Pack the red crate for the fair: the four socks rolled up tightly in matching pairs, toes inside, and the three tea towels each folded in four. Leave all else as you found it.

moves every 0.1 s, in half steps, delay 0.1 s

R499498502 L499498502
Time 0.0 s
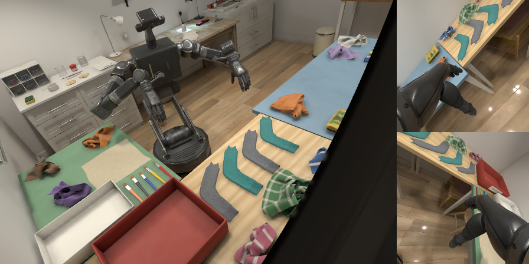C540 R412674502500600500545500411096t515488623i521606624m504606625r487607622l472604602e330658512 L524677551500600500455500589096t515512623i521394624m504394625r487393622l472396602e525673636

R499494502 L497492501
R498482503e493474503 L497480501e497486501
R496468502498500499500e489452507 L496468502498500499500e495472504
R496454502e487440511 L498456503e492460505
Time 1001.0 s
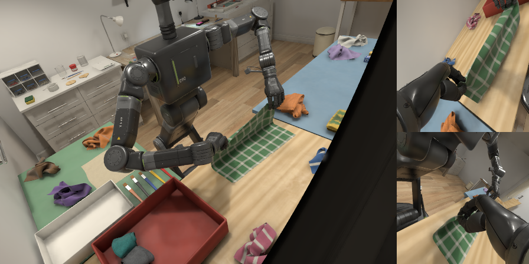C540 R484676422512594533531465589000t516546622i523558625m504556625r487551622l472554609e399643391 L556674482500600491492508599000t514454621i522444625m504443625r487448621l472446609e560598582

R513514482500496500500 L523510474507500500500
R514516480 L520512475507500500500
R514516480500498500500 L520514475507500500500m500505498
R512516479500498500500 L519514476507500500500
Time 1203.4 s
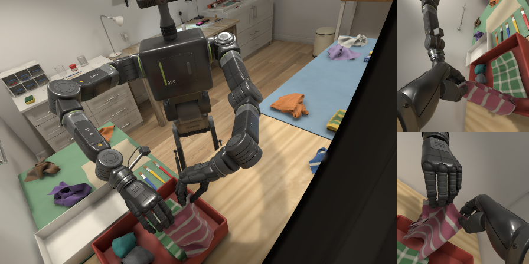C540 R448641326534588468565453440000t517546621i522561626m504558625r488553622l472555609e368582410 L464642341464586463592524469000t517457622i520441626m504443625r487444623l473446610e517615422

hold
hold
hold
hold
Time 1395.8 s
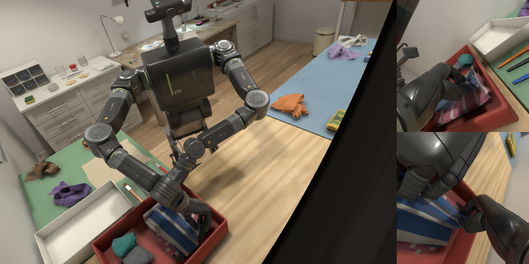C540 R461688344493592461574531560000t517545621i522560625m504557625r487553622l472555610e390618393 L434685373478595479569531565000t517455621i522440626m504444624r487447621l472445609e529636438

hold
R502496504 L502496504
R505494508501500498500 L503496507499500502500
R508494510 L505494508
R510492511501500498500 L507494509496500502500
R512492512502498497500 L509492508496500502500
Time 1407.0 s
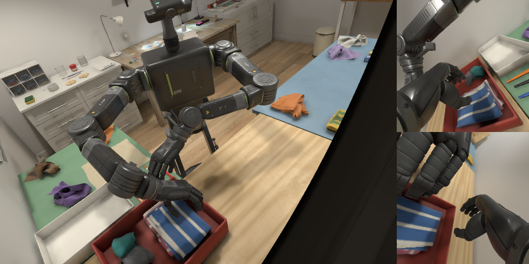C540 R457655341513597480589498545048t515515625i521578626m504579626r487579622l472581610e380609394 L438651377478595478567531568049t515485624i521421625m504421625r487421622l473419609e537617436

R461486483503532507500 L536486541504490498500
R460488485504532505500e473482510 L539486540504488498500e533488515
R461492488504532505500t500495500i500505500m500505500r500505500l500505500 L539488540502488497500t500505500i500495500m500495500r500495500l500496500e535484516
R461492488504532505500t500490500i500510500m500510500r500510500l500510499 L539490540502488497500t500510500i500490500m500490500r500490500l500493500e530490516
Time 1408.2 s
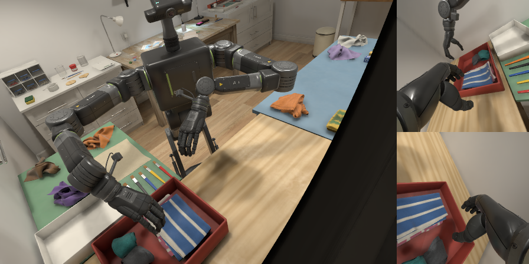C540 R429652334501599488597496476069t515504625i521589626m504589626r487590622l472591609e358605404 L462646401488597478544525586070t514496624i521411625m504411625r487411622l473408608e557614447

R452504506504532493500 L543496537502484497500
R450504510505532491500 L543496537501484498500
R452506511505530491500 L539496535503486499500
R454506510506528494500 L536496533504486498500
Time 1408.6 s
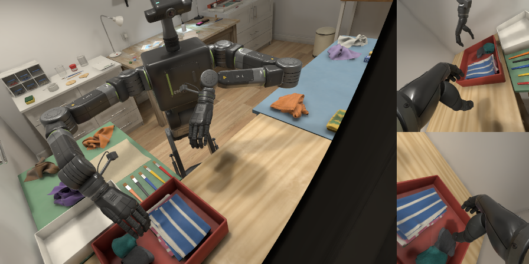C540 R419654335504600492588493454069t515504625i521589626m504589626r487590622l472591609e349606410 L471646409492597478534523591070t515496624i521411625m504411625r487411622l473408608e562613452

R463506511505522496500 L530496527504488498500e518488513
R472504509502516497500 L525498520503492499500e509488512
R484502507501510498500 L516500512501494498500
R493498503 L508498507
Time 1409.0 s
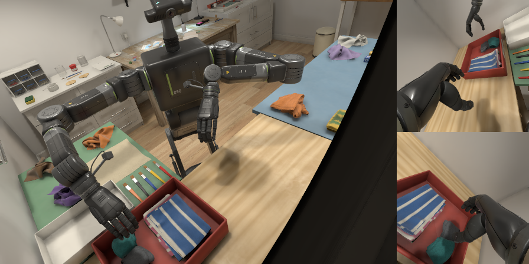C540 R410656337507600494579491439069t515504625i521589626m504589626r487590622l472591609e343607416 L478645414494598480526521594070t515496624i521411625m504411625r487411622l473408608e566612455

L502498504500500500500
hold
hold
R494490510498504499500t500494500i500506500m500506500r500506500l500505498
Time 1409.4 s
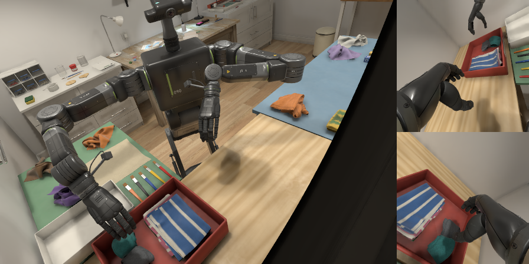C540 R409656337507600494578491438069t515504625i521589626m504589626r487590622l472591609e342607417 L479645415495598480525521595070t515496624i521411625m504411625r487411622l473408608e566611456

R484482519498508499500t500489500i500512500m500512500r500511500l500508496
R472474527497510498500t500484499i500515499m500516500r500516500l501508496
R466468533498512496500l500508496
R459464536498516496500i500505499
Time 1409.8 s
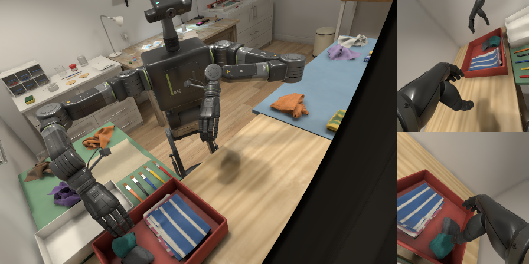C540 R406653340507599493575490434091t515494624i521601625m504600626r487600622l473596606e338606421 L479645415495598480525521595070t515496624i521411625m504411625r487411622l473408608e566611456

R457462537497516498500l499507497
R457462540497516498500l499504498
R458462538498516496500
R461462535498516496500
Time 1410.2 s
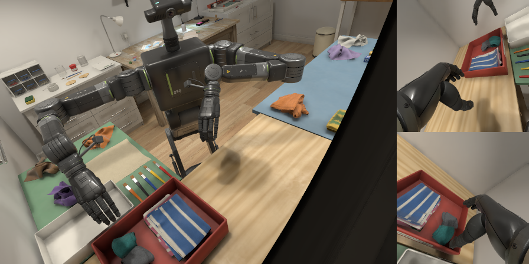C540 R397646347509599489566486426096t515488623i521605625m504606626r487607622l472603603e330607432 L478645415495598480525521595070t515496624i521411625m504411625r487411622l473408608e566611456

R466468533497514498500
R475474527497510498500
R481482519498506499500
R490490508
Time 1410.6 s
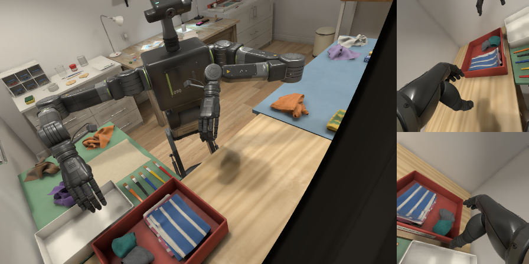C540 R389639354510598486558483420096t515488623i521604625m504606626r487607622l472604602e325608442 L478645415495598480525521595070t515496624i521411625m504411625r487411622l473408608e566611456

hold
hold
hold
R503498502
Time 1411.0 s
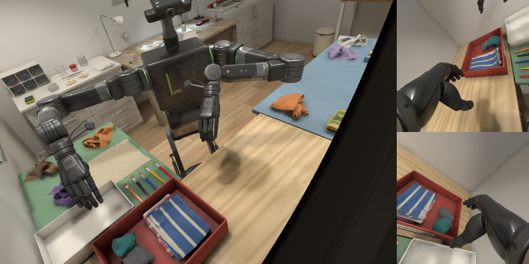C540 R387638355510598485557482420096t515488623i521604625m504606626r487607622l472604602e325608443 L478645415495598480525521595070t515496624i521411625m504411625r487411622l473408608e566611456

hold
hold
hold
hold
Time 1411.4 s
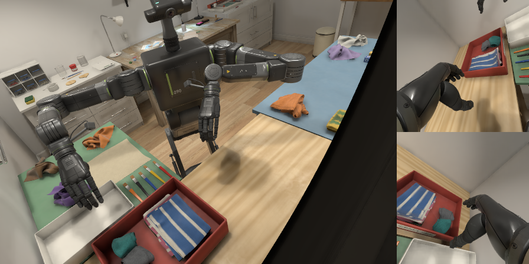C540 R388638355510598485557482420096t515488623i521604625m504606626r487607622l472604602e325608443 L478645415495598480525521595070t515496624i521411625m504411625r487411622l473408608e566611456

hold
hold
hold
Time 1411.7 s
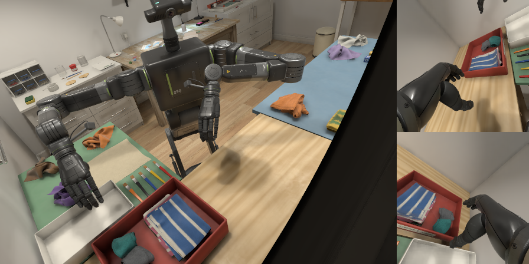C540 R388638355510598486557482420096t515488623i521604625m504606626r487607622l472604602e325608443 L478645415495598480525521595070t515496624i521411625m504411625r487411622l473408608e566611456

hold
hold
hold
hold
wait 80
done
